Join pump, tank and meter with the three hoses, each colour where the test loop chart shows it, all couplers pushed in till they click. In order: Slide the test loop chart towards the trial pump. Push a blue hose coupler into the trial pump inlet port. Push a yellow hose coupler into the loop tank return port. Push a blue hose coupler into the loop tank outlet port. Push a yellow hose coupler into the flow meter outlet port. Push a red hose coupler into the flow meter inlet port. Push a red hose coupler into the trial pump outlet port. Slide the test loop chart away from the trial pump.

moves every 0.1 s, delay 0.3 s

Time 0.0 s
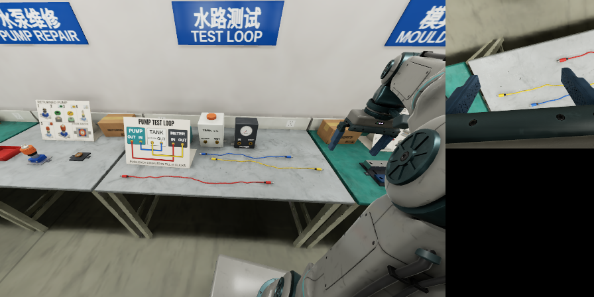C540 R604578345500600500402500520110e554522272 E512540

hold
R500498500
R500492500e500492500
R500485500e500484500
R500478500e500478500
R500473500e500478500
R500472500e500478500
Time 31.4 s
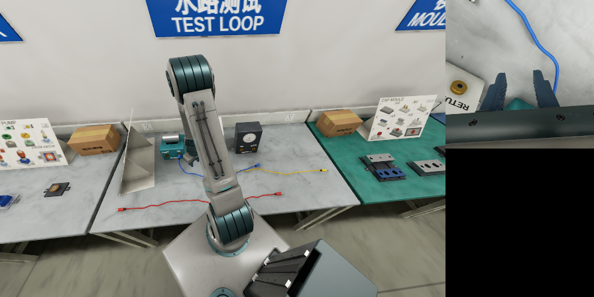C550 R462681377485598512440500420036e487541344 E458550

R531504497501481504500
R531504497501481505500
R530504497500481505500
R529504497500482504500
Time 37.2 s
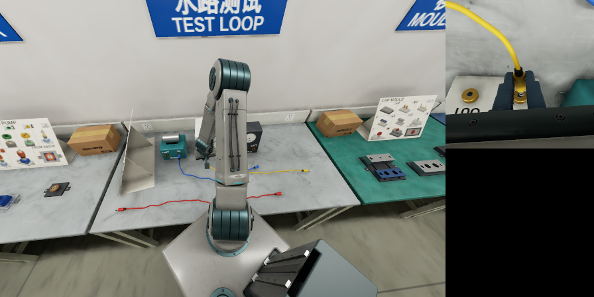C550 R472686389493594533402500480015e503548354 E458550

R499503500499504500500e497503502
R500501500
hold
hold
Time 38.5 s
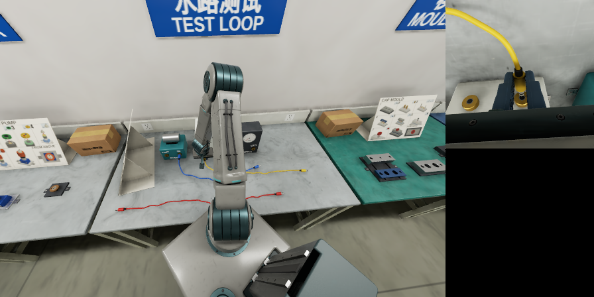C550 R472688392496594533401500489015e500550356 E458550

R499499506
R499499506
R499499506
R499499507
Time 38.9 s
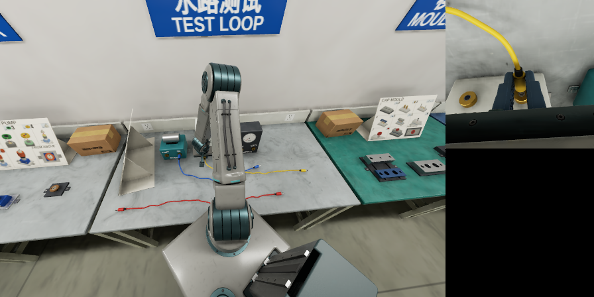C550 R471688394496594533401500489015e499550356 E458550

R499499508502500500500
R499499509
R499499508
R499499509
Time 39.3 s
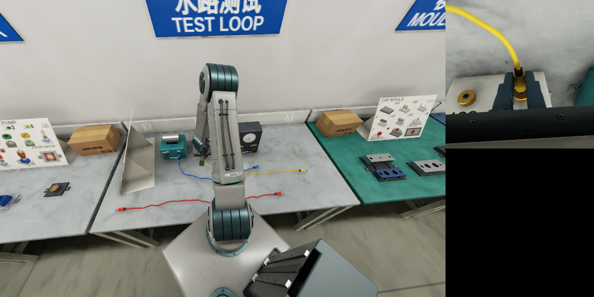C550 R471688396496594533401500489015e497550356 E458550

R499499511502500500500
R498499513
R498499514503500500500
R498499514
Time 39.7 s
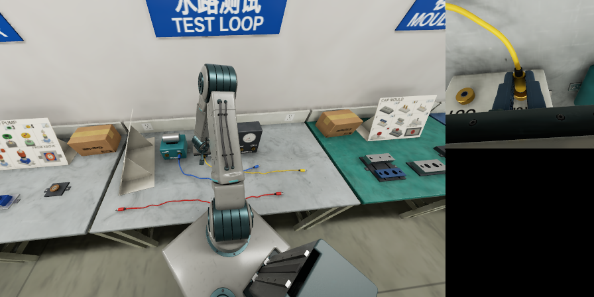C550 R471688397496594533401500489015e496550357 E458550

R498499514
R498499516
R500501502500500500500
hold
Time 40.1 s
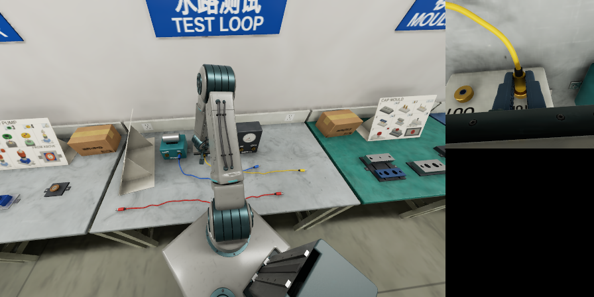C549 R471688398496594533401500489015e495551357 E458550

hold
hold
hold
hold
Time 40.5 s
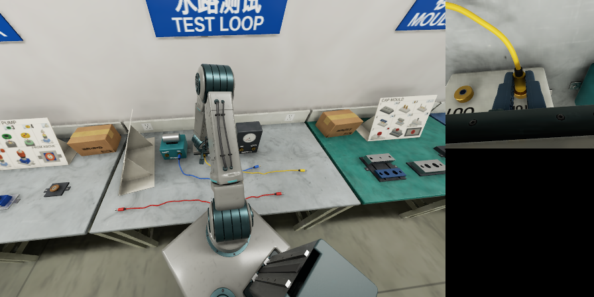C550 R471688397496595532401500489015e495550356 E458550

R500501499
R500501495
hold
hold
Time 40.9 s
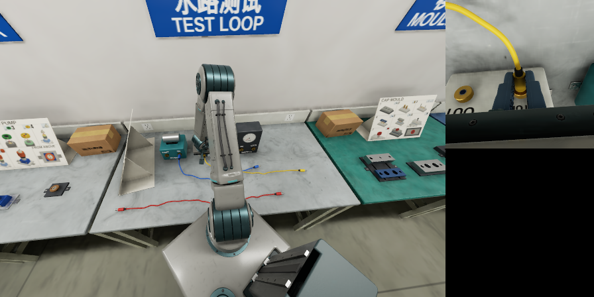C550 R471688397496594533401500489015e496550356 E458550

hold
hold
R500501494
hold
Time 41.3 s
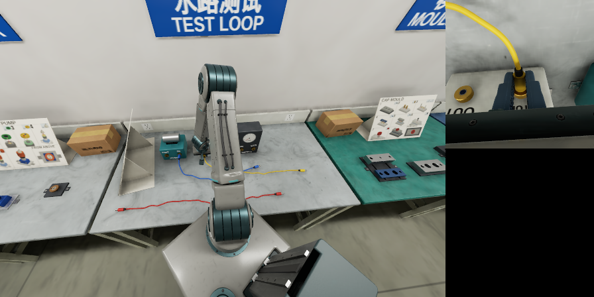C550 R471688397496594534401500489015e497551356 E458550

R501501494
hold
R501501495498500500522
R500501497
R500499498
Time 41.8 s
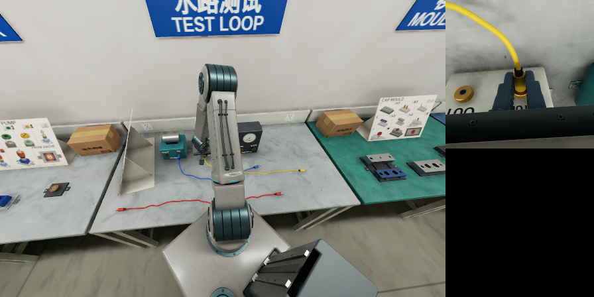C550 R471688397496594534401500489015e497551356 E458550

R501489498
R503478493
R513467486500501500500
R522462483499501499500e495466460
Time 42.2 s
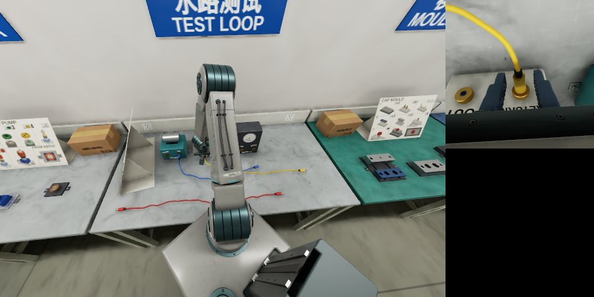C550 R471687396496595532401500489037e495549354 E458550

R525467486e492471462
R520475491500501499500e492479469
R518480494e509485479
R519480495500502499500e526486483
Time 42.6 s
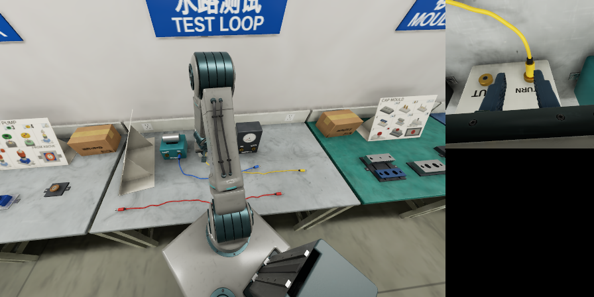C550 R478673391497595532401501490037e493536340 E458550

R526477494500506498500e533486482
R532475494501512497500e527485476
R531478497502516498500e513488478
R527486500503518498500e499493485
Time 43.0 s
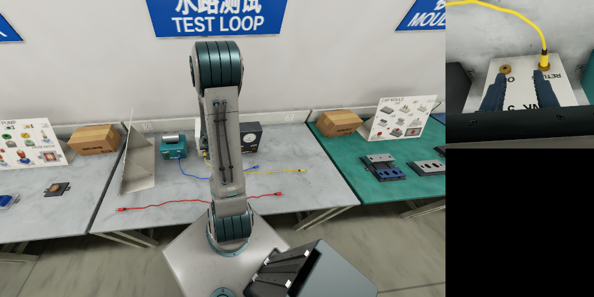C550 R486664389500595532400502494037e500530331 E458550

R522493503504519498500e491497494
R519498504504520498500e489500499
R517501505505519499500e488502503
R516503505505519499500
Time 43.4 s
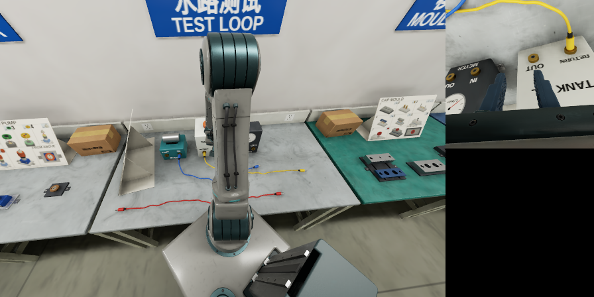C550 R498658388511593535402505518037e502527325 E458550

R515504505505519498500
R515506505506519499500
R515508506506519499500
R515510506507519500500
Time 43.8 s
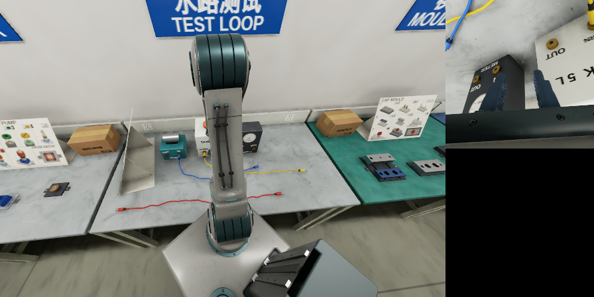C550 R505658390523590536411505544037e498528327 E458550

R515511506508519500500
R516513505509518501500
R518514505510517502500
R521517504511516503500
